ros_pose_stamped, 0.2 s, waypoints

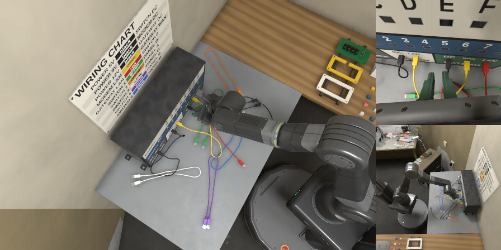R 692 162 867, 49 24 -84, 44 -90 0, 14. Base. Camera 436 434 1878, 23 -20 -95, -68 -73 -1
pose: {position: {x: 0.6923, y: 0.1618, z: 0.8669}, orientation: {x: -0.934, y: -0.214, z: -0.278, w: 0.065}}
gripper: {position: 0.0144}
base: {forward: 0.0000, left: 0.0000, turn_left: 0.000}

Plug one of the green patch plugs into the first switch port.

pose: {position: {x: 0.6856, y: 0.1667, z: 0.8693}, orientation: {x: -0.917, y: -0.284, z: -0.266, w: 0.084}}
gripper: {position: 0.0077}
base: {forward: -0.0003, left: -0.0003, turn_left: 0.000}
